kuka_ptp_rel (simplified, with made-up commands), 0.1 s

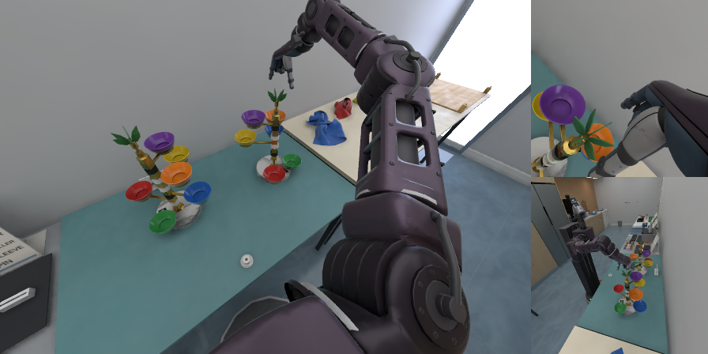R joints 117 57 -106 49 109 -67 -18, 589 -447 423, 3 2 -100, 99 15 3, 59, tips 13 -10 103, 13 85 105, 5 37 62, -8 34 55, -18 33 50. Torso joints 681. Base. Head -36 49. Camera 114 -48 659, 53 -38 -76, -58 -81 0

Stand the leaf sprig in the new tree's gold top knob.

PTP_REL {A1 -0.51, A2 -2.20, A3 0.85, A4 -5.79, A5 0.82, A6 -1.70, A7 -3.34}
GRIP(59.0)
